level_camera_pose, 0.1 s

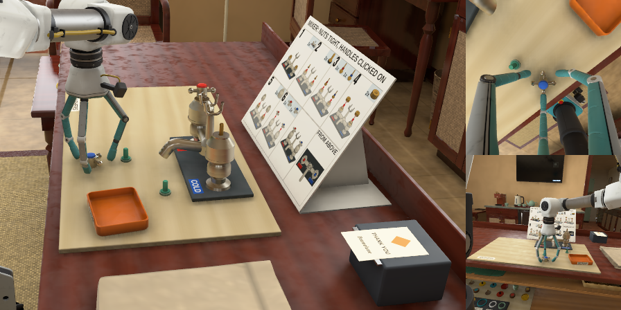R -253 599 1123, 0 100 0, -88 0 -47, 63, tips 0 -38 199, 32 19 200, -33 19 199. Base. Camera 626, 3 45 89, 100 -6 0
R437650531500600500412500453063t500500500i500500500m500500500 B500500500

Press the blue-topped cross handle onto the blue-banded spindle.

R437650531500600500412500453053t500505500i495497500m504497500
